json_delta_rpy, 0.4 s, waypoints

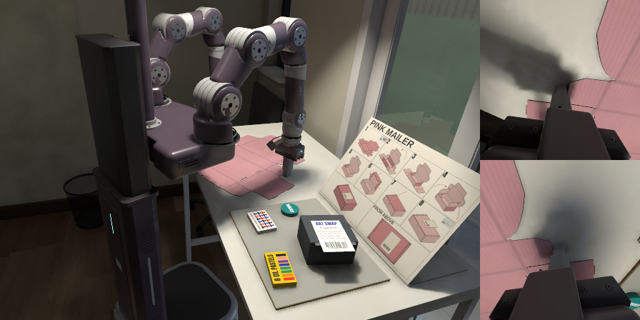R 387 -189 833, 0 0 -100, 6 -100 0, 0. L 361 203 832, 0 0 -100, 7 -100 0, 0. Base. Camera -457 -872 1433, 59 66 -46, 76 -65 4

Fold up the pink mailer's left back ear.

{"right": {"position": {"x": 0.0, "y": 5.8, "z": 1.5}}, "left": {"position": {"x": 0.3, "y": -6.0, "z": 1.2}, "rotation": {"roll": 0.0, "pitch": 0.0, "yaw": -0.1}}, "base": {"forward": 0.0, "left": -0.1, "turn_left": 0.0}}
